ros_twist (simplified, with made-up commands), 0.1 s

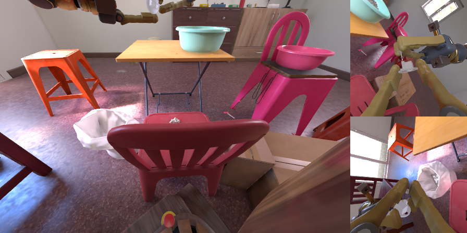R 528 -282 691, 80 37 -48, -37 -33 -87, 3. L 500 -238 684, -22 -97 -12, -38 -3 93, 29. Camera 150 -50 663, 61 -46 -65, -59 -81 1

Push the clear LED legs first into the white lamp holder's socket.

right_twist: {linear: {x: -0.005, y: 0.001, z: -0.008}, angular: {x: 0.00, y: 0.00, z: 0.00}}
right_gripper: {position: 0.000}
left_twist: {linear: {x: 0.000, y: 0.000, z: 0.000}, angular: {x: 0.00, y: 0.00, z: 0.00}}
left_gripper: {position: 0.000}
